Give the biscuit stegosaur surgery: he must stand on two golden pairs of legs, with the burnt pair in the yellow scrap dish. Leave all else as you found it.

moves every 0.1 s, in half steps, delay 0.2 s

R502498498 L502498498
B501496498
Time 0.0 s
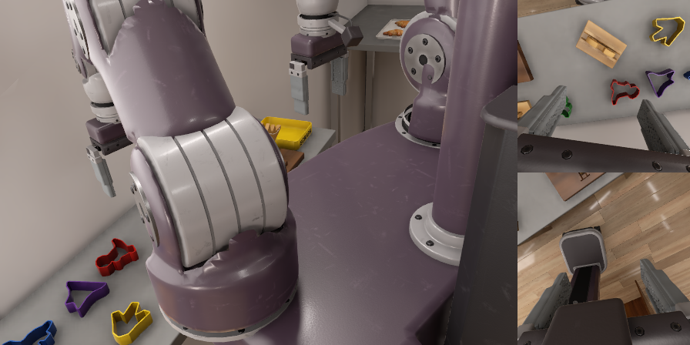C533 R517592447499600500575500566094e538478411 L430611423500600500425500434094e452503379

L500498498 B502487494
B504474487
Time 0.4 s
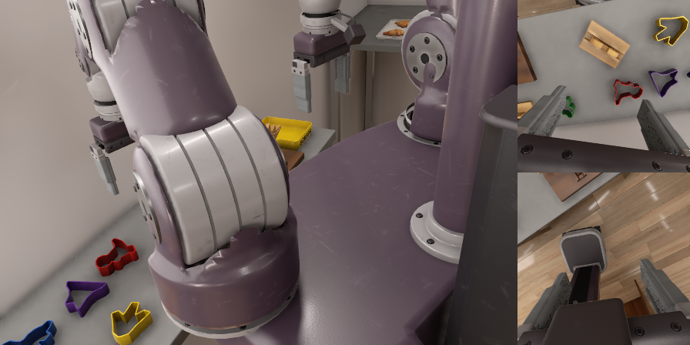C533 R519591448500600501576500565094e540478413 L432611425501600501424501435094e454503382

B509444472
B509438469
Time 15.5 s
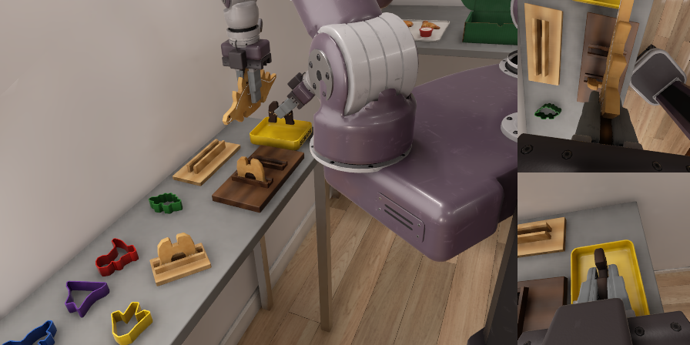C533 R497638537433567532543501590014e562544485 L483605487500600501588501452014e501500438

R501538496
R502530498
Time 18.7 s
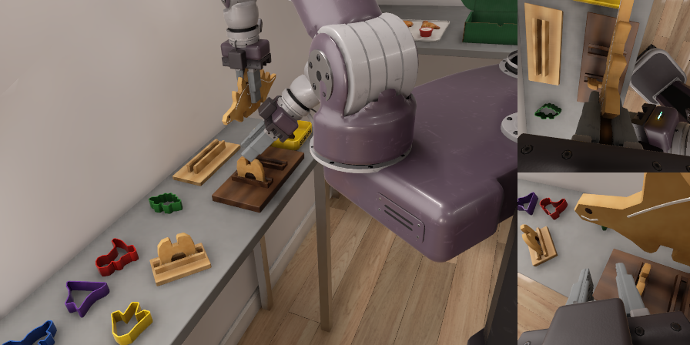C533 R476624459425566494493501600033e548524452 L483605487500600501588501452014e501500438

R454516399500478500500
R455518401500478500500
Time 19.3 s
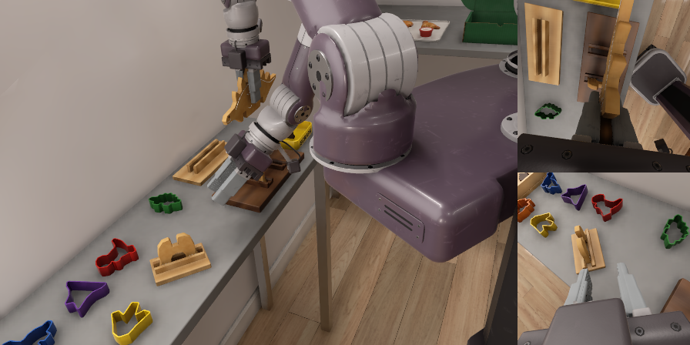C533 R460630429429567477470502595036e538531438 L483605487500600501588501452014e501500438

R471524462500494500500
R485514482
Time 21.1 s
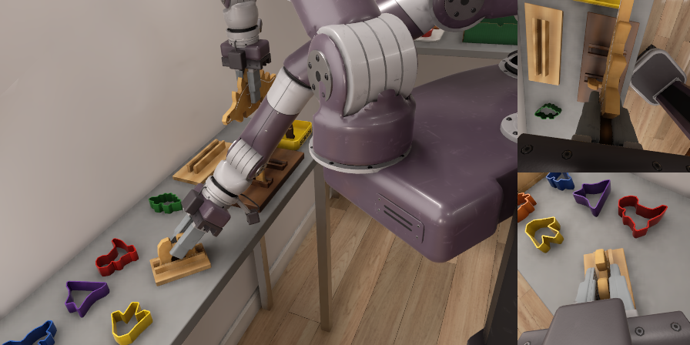C533 R440647413431567472463500593018e528558428 L483605487500600501588501452014e501500438

R504498499502500500497
hold
R502498500500500500497
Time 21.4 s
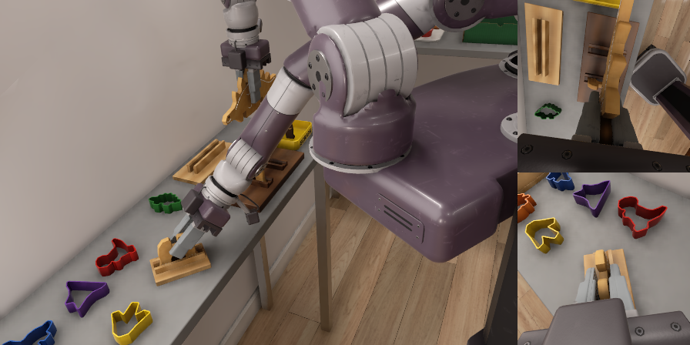C533 R440647413431567472463500593018e528558428 L483605487500600501588501452014e501500438

hold
R504498499500500500497
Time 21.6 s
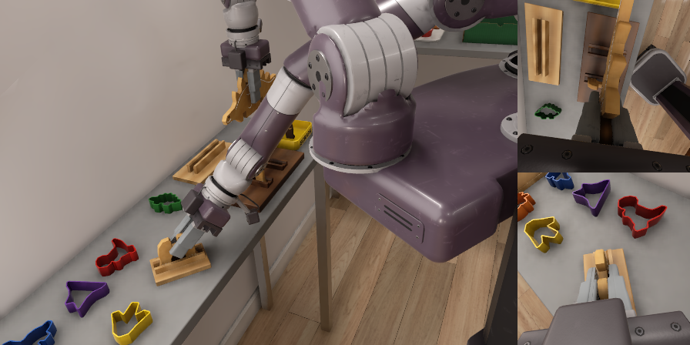C533 R440647413431567473463500593014e528558427 L483605487500600501588501452014e501500438

hold
hold
hold
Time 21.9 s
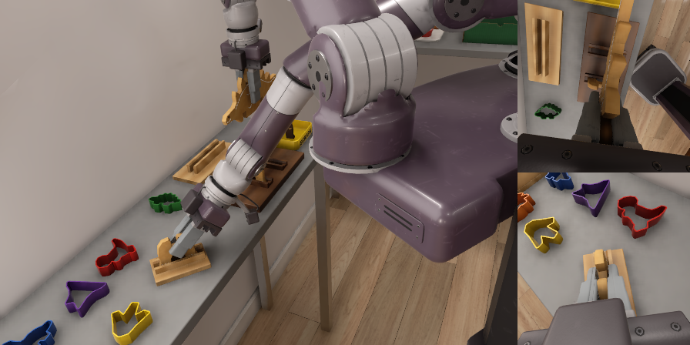C533 R440647413431567473463500593014e528558428 L483605487500600501588501452014e501500438

R502480498
R502458500
R507434505500502500500
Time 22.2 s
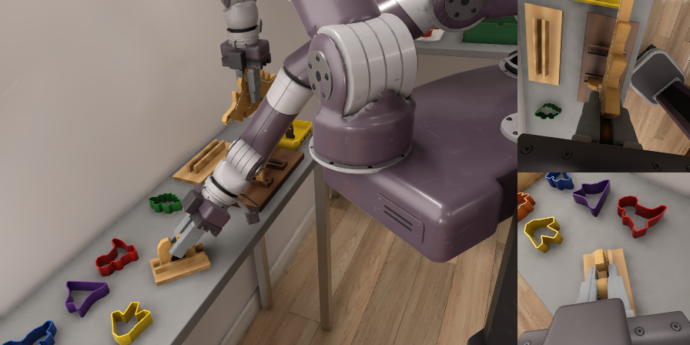C533 R440647413431567473463500593014e528558428 L483605487500600501588501452014e501500438

R517426518498506500500
R536436546498512500500
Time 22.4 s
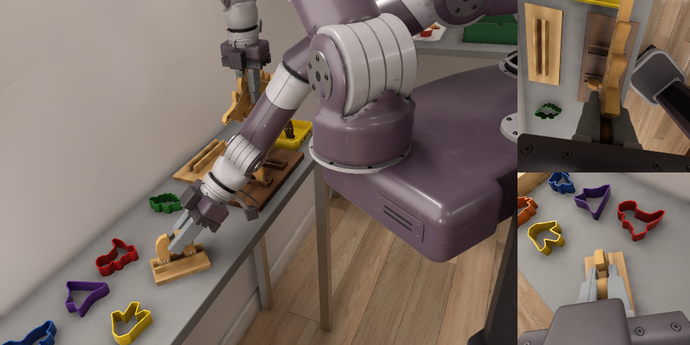C533 R440643413431567473463500593014e528554428 L483605487500600501588501452014e501500438

R554456573498520498500
R564472588498526498500e541452535 Le496502501
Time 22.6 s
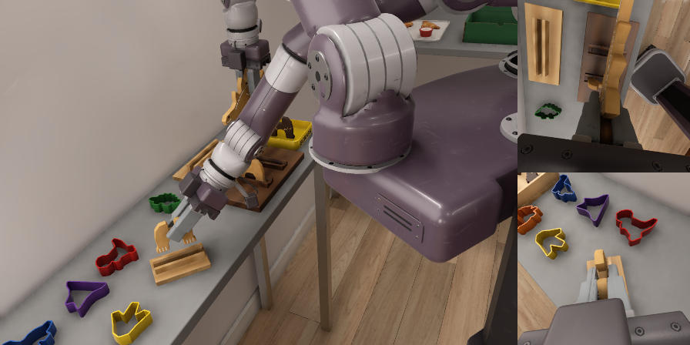C533 R441636414430567474465500594014e529546428 L483605487500600501588501452014e501500438

R567482594500528498500
R569486596500528498500
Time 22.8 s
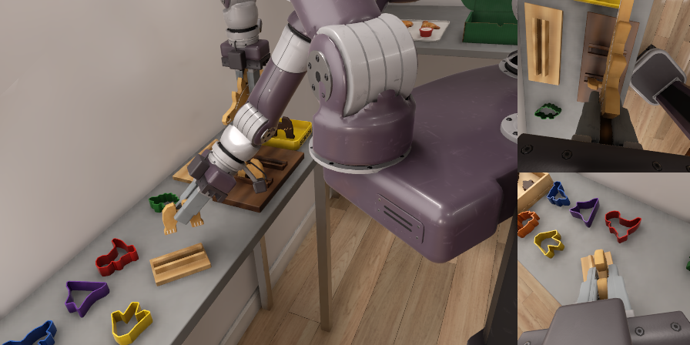C533 R446631422429567478471501596014e532539431 L483605487500600501588501452014e501500438

R569486596500530498500
R570484598500530498500
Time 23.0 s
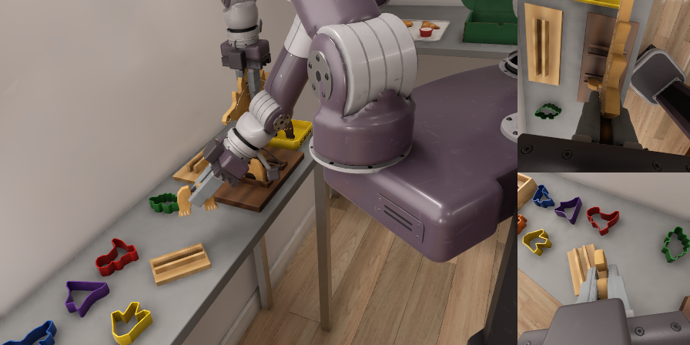C533 R453629432427567485481501598014e536535435 L483605487500600501588501452014e501500438

R570486600502530498500
R568486598502530500500
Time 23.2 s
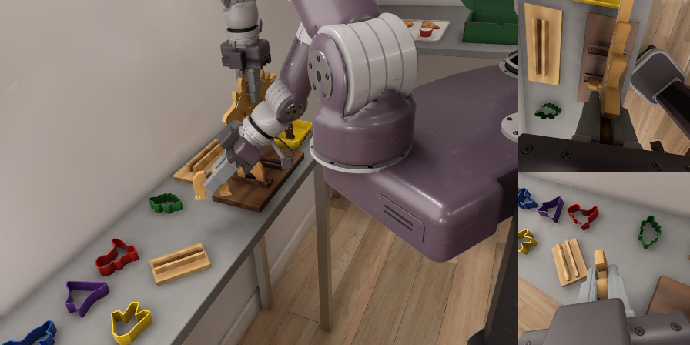C533 R460627442426567492491502600014e540531439 L483605487500600501588501452014e501500438

R570486598502532500500
R568488600504532499500
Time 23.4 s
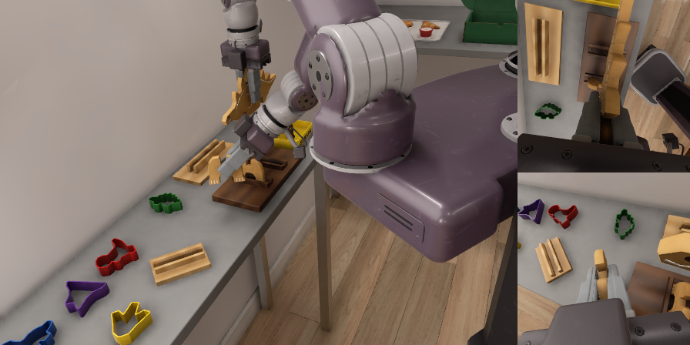C533 R467626452426568500501502600014e544528442 L483605487500600501588501452014e501500438

R566494600504532499500
R558506605502534500500
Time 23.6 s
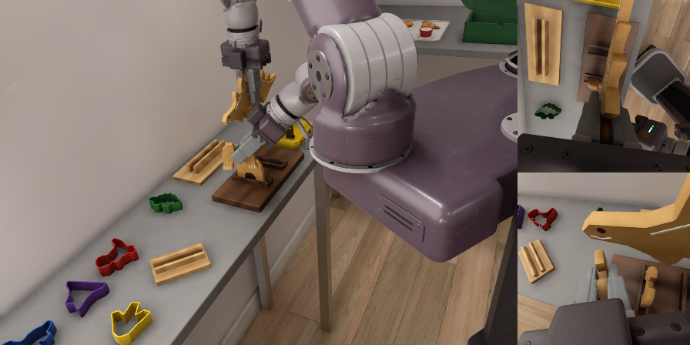C533 R473625462427567508512501599014e548525446 L483605487500600501588501452014e501500438

R546520605502534500500
R525544594500532500500
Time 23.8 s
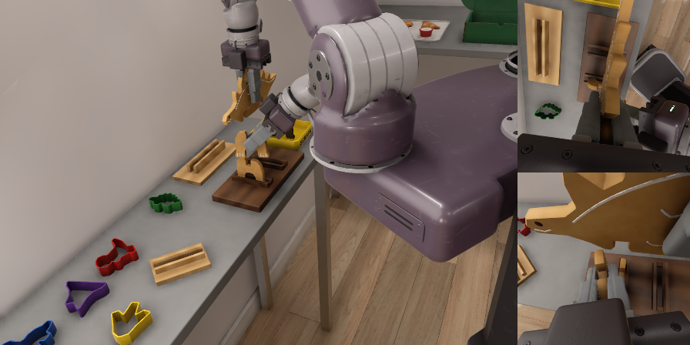C533 R480624473428567517523500597014e552524450 L483605487500600501588501452014e501500438

R508564578498528500500
R500564548500518500500
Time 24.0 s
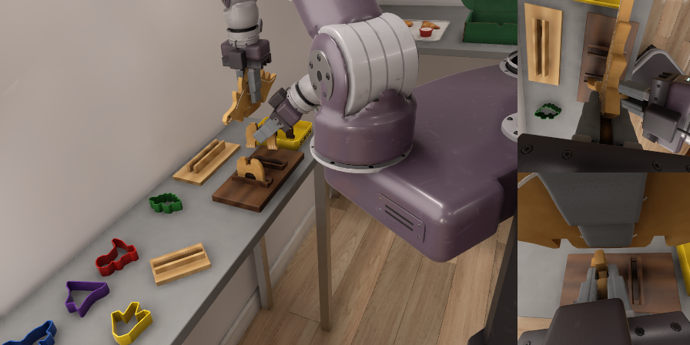C533 R485626484430567525534500594014e553525454 L483605487500600501588501452014e501500438

R501552524500510500500
R501528506
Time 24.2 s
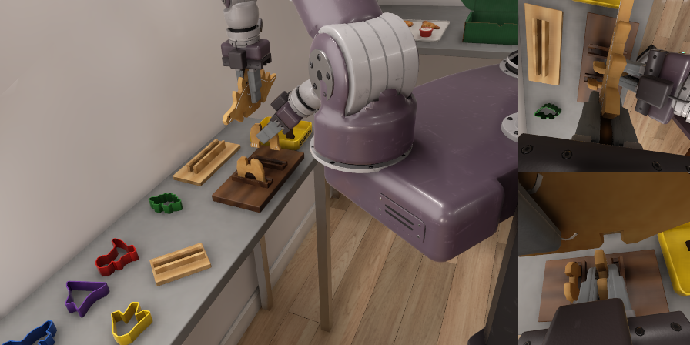C533 R485632492433567531543501590014e552532457 L483605487500600501588501452014e501500438

hold
hold
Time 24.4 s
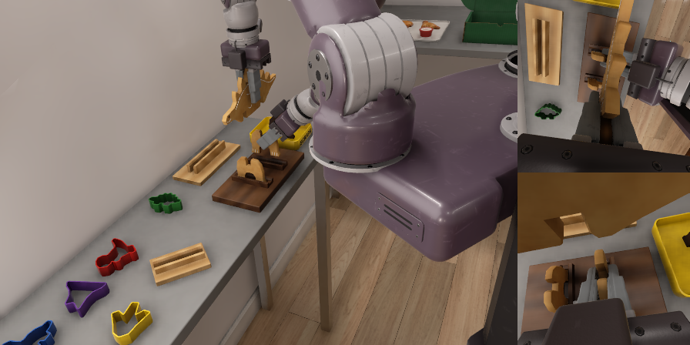C533 R485638495434568534547501589014e551538459 L483605487500600501588501452014e501500438

R502498500
R502500500
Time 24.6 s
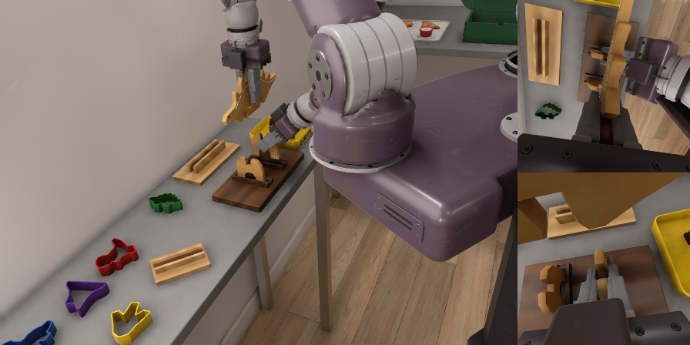C533 R485640495435567534547501588014e551539459 L483605487500600501588501452014e501500438

R502508500
R502518500502500500500
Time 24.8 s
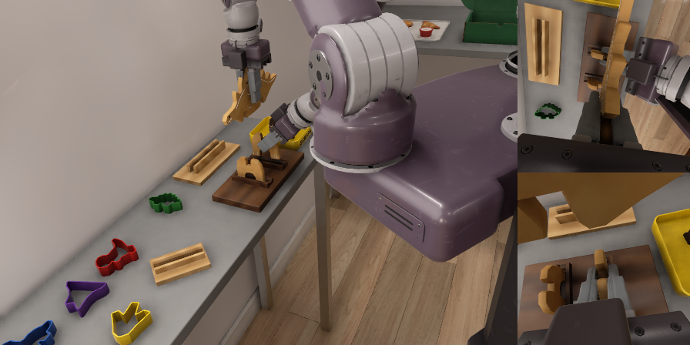C533 R485640495435567534547501588014e551539459 L483605487500600501588501452014e501500438

R502520500
R504518497
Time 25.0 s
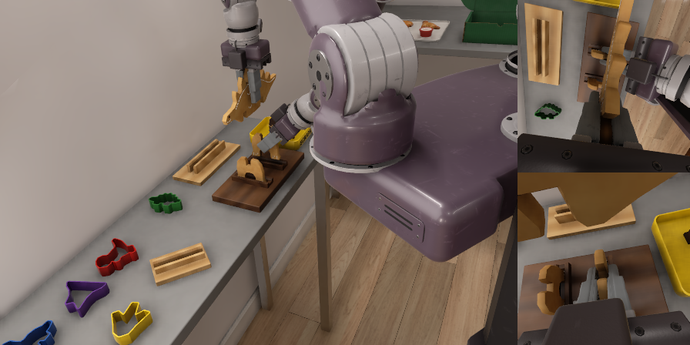C533 R485640496435568534547501588014e550540459 L483605487500600501588501452014e501500438

R502514498
R502512498
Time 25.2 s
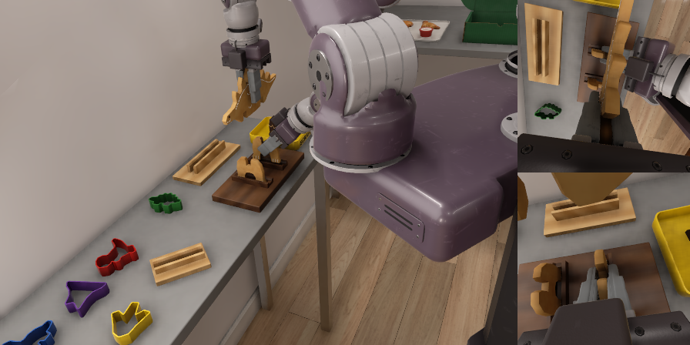C533 R485643496435567535547500588014e550542459 L483605487500600501588501452014e501500438

R502508498
hold
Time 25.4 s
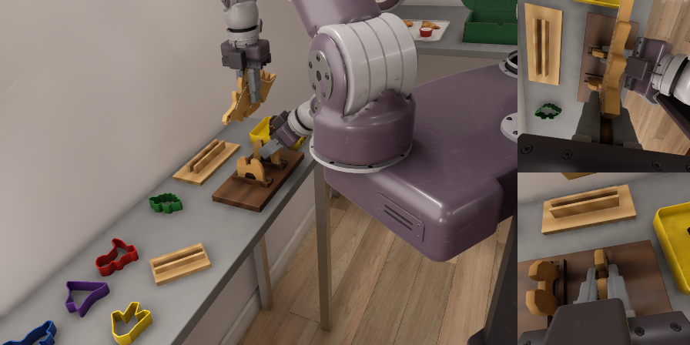C533 R485645496435567535547500588014e550544459 L483605487500600501588501452014e501500438

hold
hold
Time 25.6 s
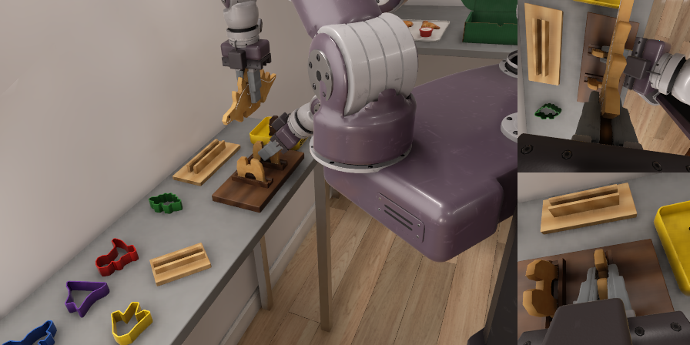C533 R485646496435567535547500588014e550545459 L483605487500600501588501452014e501500438

R504500499500500500514
hold
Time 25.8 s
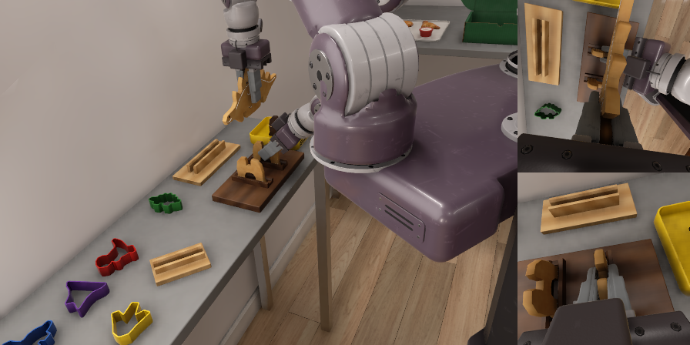C533 R485646496435567535547500588014e550545459 L483605487500600501588501452014e501500438

hold
R502498498
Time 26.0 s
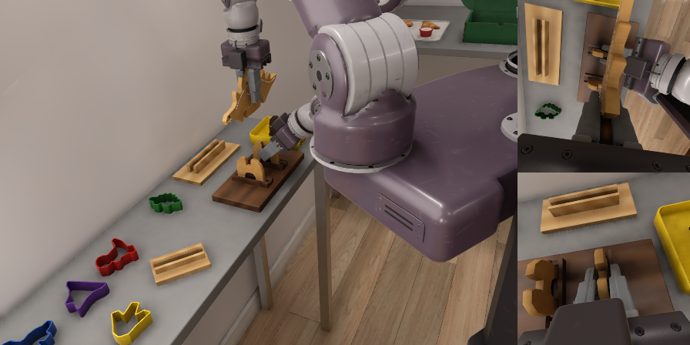C533 R485646496435567535547500588028e550545459 L483605487500600501588501452014e501500438

R509488493500500500503
R524474485
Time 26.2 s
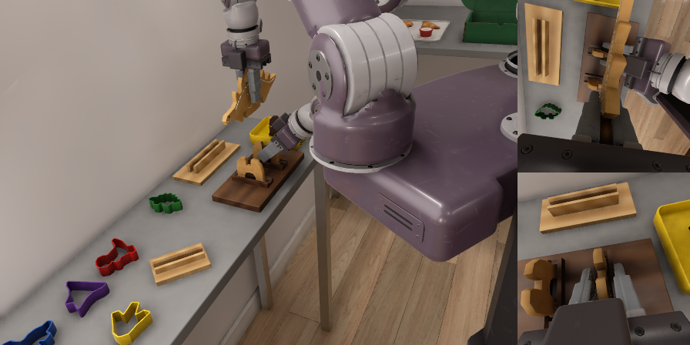C533 R485646496435567535547500588028e550545459 L483605487500600501588501452014e501500438

R540458479500500500506 L502506500
R551448473 L502524500
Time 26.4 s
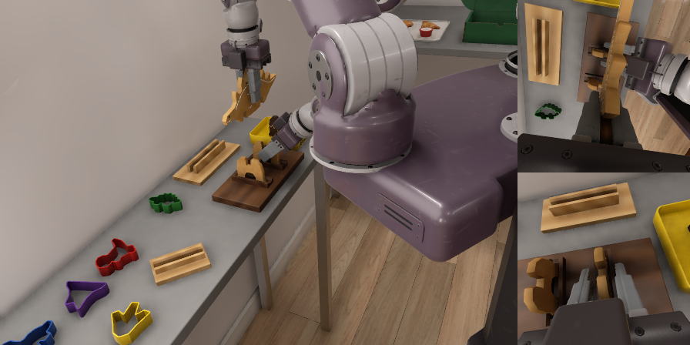C533 R487644495435567535547500588031e550544459 L483605487500600501588501452014e501500438

R562444467500500502512 L502544500
R571446460 L502560500
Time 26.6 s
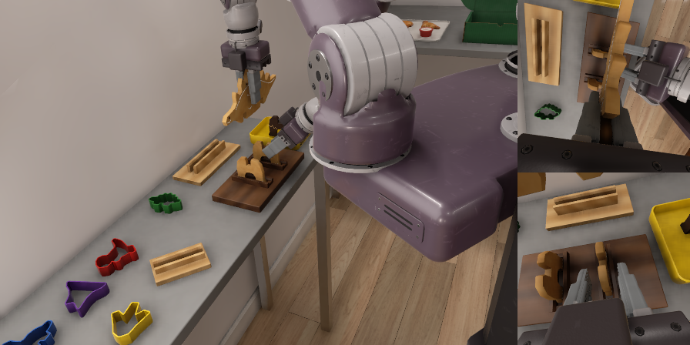C533 R491640493435567535547500588037e552539458 L483606488500600501588501452014e501501438

R568456463500500500507 L502570502
R556470468 L500572502
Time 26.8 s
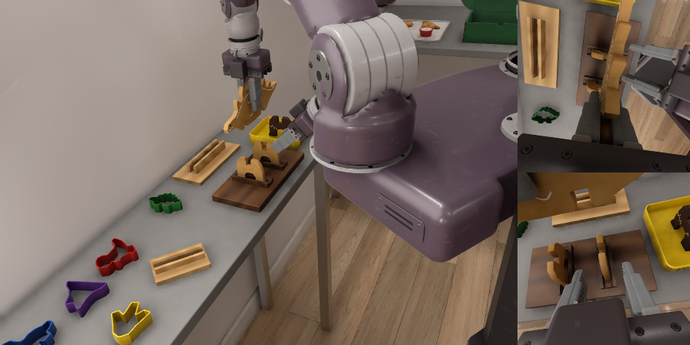C533 R498634489434567535547500588049e555532457 L483612488500600501588501452014e500504440

R538482479 L500562500
R519492489 L500548500
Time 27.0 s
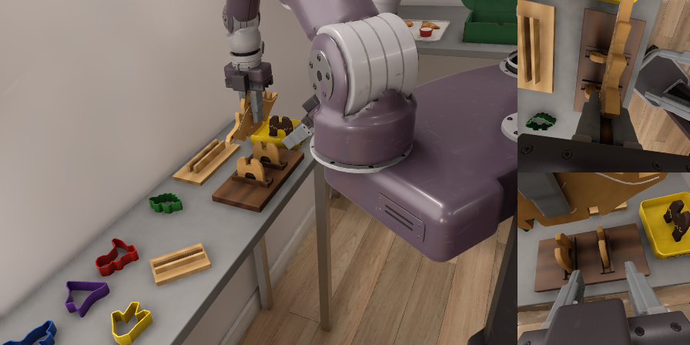C533 R505630485434567535547500588056e559526455 L483620488500600501588501452014e499508443

L502528500
L502510500
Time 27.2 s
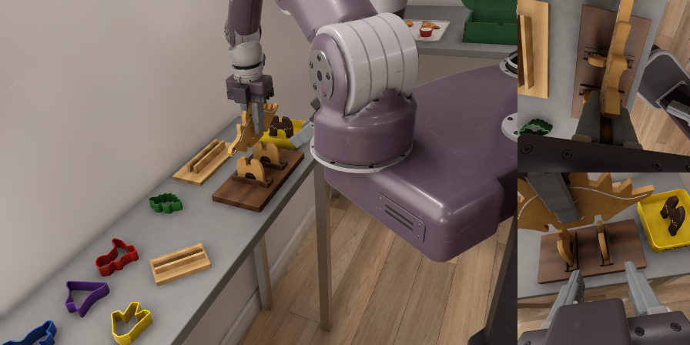C533 R508628483434567535547500588056e561523454 L483626488500600501588501452014e498514445

L502500498500500500500
hold
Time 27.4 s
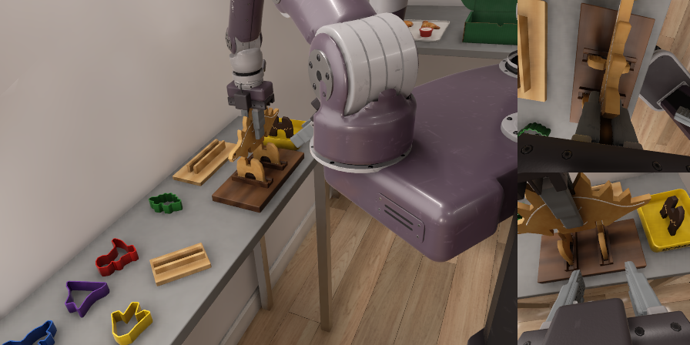C533 R508628483434567535547500588056e561523454 L483629488500600501588501452014e498516446

hold
L501510496500498500500
L501522496
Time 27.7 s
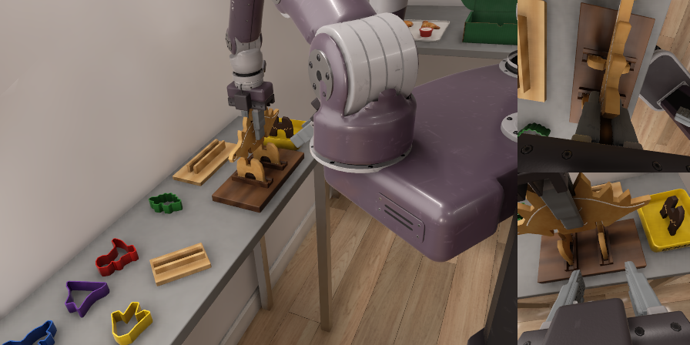C533 R508628483434567535547500588056e561523454 L483629488500600501588501452014e498516447

L501526496500498498500
L501520496
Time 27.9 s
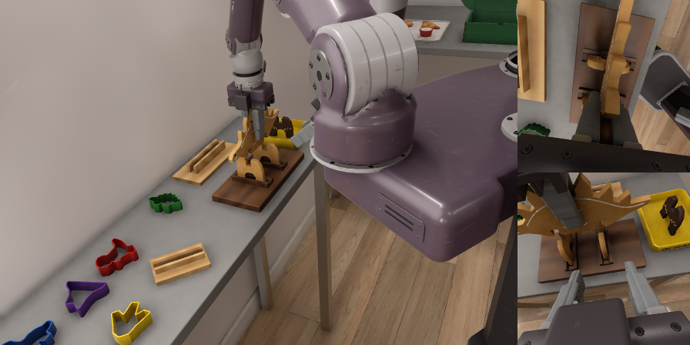C533 R508628483434567535547500588056e561523454 L483630488500600501588501452014e498517447

L501518496
L502520498
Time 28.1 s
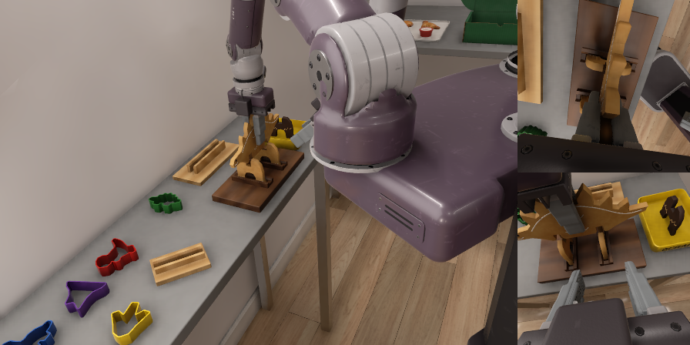C533 R508628483434567535547500588056e561523454 L483633488500600501588500453014e497519448

L502520498
L501520496
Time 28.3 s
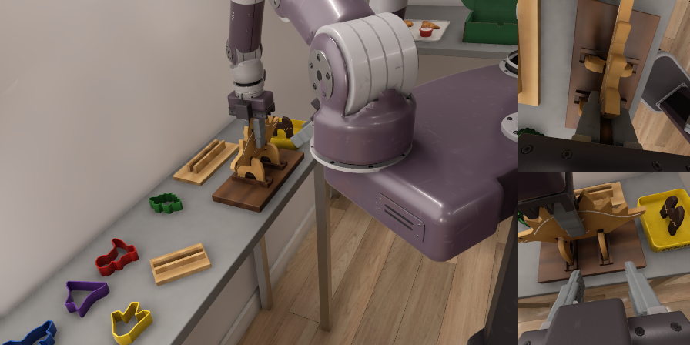C533 R508628483434567535547500588056e561523454 L483635488501600501588500453014e497521448

L501524494
L501524494
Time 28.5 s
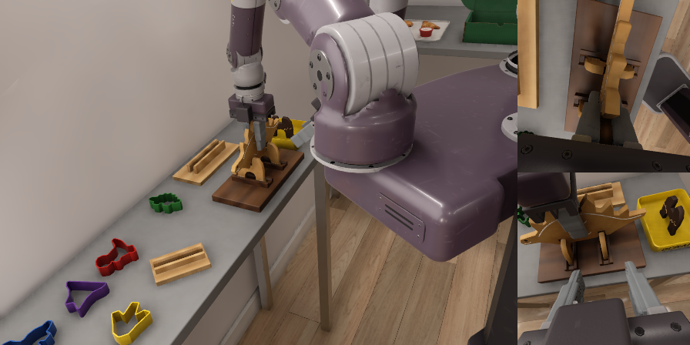C533 R508628483434567535547500588056e561523454 L483636488501600501588500453014e497522449

L501514496
hold
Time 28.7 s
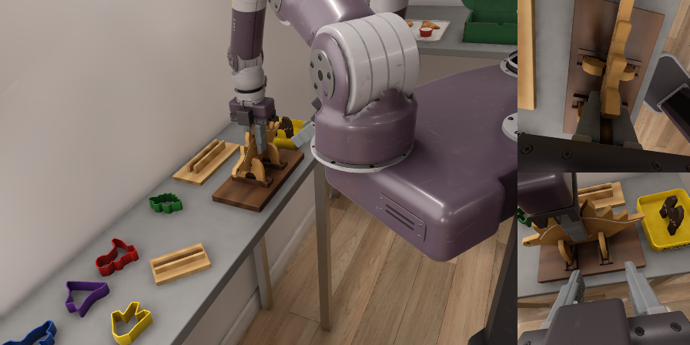C533 R508628483434567535547500588056e561523454 L483639488501600501588500453014e496524449

hold
hold
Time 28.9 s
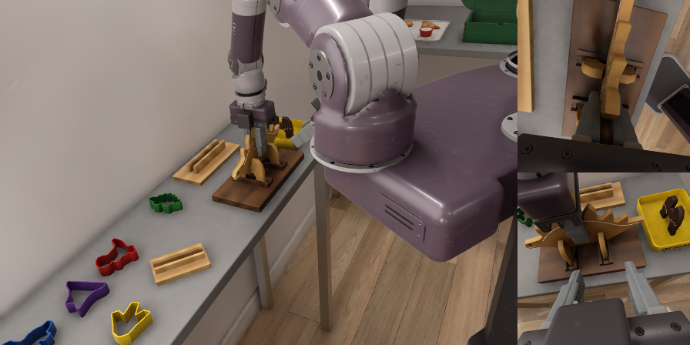C533 R508628483434567535547500588056e561523454 L483640488501600501588500453014e496525449

L502504498500500500514
hold
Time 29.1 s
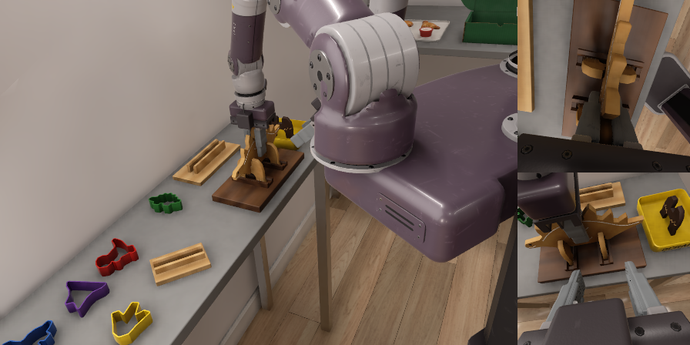C533 R508628483434567535547500588056e561523454 L483640488501600501588500453014e496525449

hold
hold
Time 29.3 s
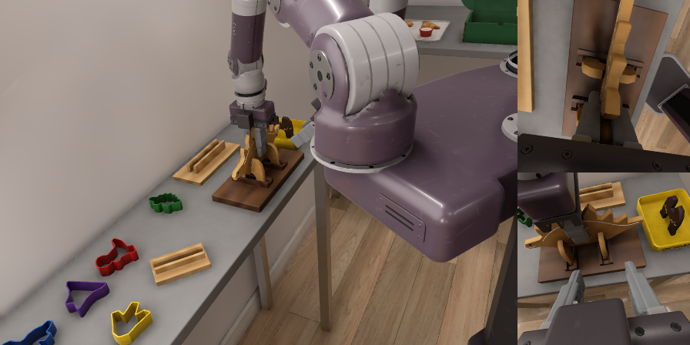C533 R508628483434567535547500588056e561523454 L483640487501600501588500453025e496525450

L502492498500500500503
L502476498
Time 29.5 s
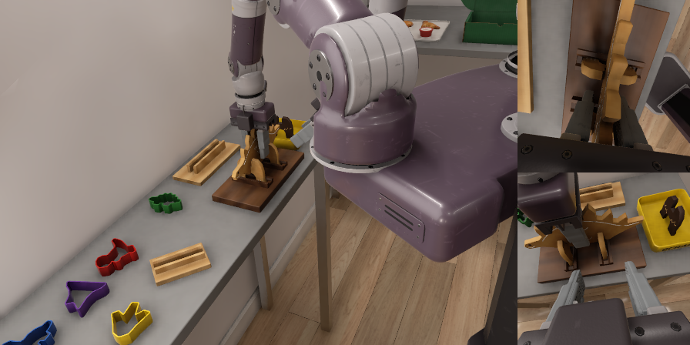C533 R508629484434567535547500588056e561523454 L483641488501600501588500453028e496526450

L502456498500500500505
L502436500
